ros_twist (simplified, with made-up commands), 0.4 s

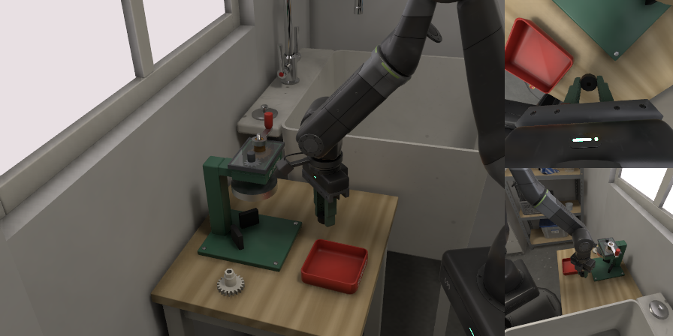R 389 -218 60, 0 0 -100, 36 -93 0, 30. Camera 544 700 761, -1 -85 -53, -100 5 -7

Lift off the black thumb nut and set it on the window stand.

twist: {linear: {x: -0.002, y: 0.000, z: -0.058}, angular: {x: 0.00, y: -0.01, z: -0.18}}
gripper: {position: 0.000}
